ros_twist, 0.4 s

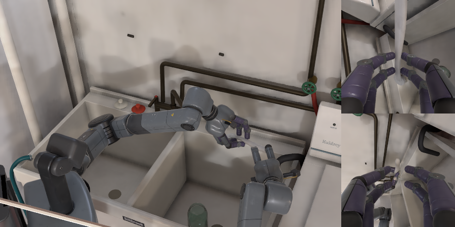R 728 125 508, 31 90 -32, 8 -36 -93, 32, tips 22 -26 176, 22 26 176, -22 26 176, -22 -26 176. L 721 290 466, 60 -5 -80, -74 -41 -53, 11, tips 22 14 176, 22 -16 176, -22 -16 176, -22 15 175. Camera 119 -934 1699, 21 75 -63, 95 -32 -6

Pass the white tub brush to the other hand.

right_twist: {linear: {x: 0.025, y: 0.067, z: -0.026}, angular: {x: 0.00, y: 0.05, z: 0.03}}
right_gripper: {position: 0.032}
right_thumb: {thumb_x: 0.000, thumb_y: -0.007, thumb_z: 0.004}
right_index: {index_x: 0.000, index_y: 0.009, index_z: 0.005}
right_middle: {middle_x: 0.000, middle_y: 0.012, middle_z: 0.005}
right_ring: {ring_x: 0.000, ring_y: -0.012, ring_z: 0.005}
left_twist: {linear: {x: 0.000, y: 0.000, z: 0.000}, angular: {x: 0.00, y: 0.00, z: 0.00}}
left_gripper: {position: 0.000}
left_thumb: {thumb_x: 0.000, thumb_y: 0.000, thumb_z: 0.000}
left_index: {index_x: 0.000, index_y: 0.000, index_z: 0.000}
left_middle: {middle_x: 0.000, middle_y: 0.002, middle_z: -0.003}
left_ring: {ring_x: 0.000, ring_y: 0.003, ring_z: 0.001}
